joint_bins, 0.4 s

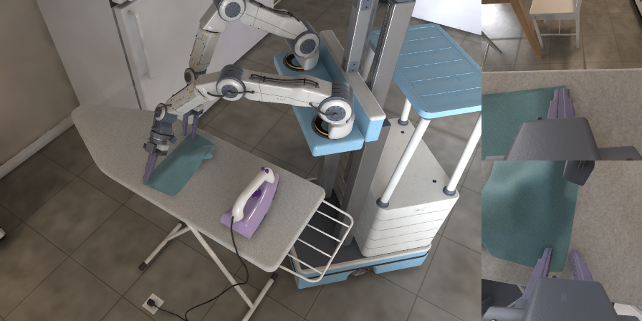R joints -6 50 108 64 15 -108, 751 -81 895, 24 26 -94, 79 -62 3, 30. L joints -20 76 54 -57 49 109, 924 109 896, 44 51 -74, 76 -65 0, 0. Torso joints 793. Camera 731 1100 2035, -10 -66 -75, -98 19 -3

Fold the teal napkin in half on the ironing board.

128 127 128 125 128 131 94 128 127 129 128 128 128 0 128
